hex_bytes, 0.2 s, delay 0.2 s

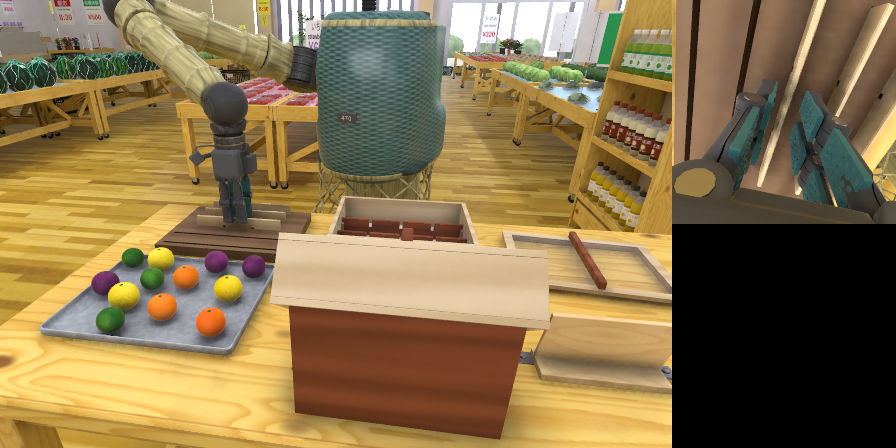R -217 363 843, 0 100 0, 15 0 99, 24. Base. Camera 423, 0 42 91, 100 0 0

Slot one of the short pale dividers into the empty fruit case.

8057FD82F800800800C91800800800
